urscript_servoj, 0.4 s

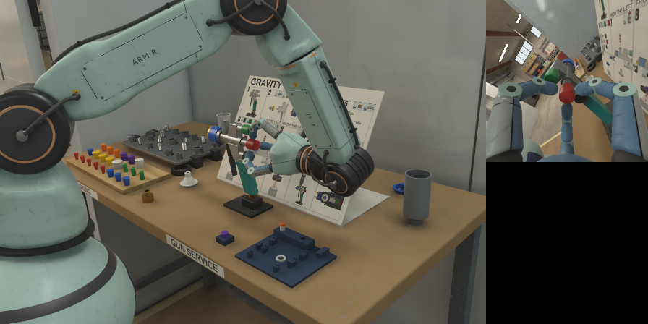R joints 27 53 97 67 103 8, 425 13 945, 1 100 0, 18 0 -98, 31, tips 0 -24 133, 20 11 132, -21 12 132. Torso joints 260. Base. Camera -231 -690 1268, 62 70 -35, 73 -68 -7
servoj([0.4664, 0.9331, 1.6861, 1.1651, 1.7975, 0.1395])
rq_move(199)
set_thumb([0.000, -0.024, 0.133])
set_index([0.020, 0.011, 0.132])
set_middle([-0.021, 0.012, 0.132])
set_torso([0.260])
set_base([0.000, 0.000, 0.0000])

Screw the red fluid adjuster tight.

servoj([0.4670, 0.9332, 1.6893, 1.1690, 1.7964, -0.8062])
set_thumb([0.000, -0.023, 0.133])
set_index([0.020, 0.012, 0.132])
set_base([0.000, 0.000, -0.0001])
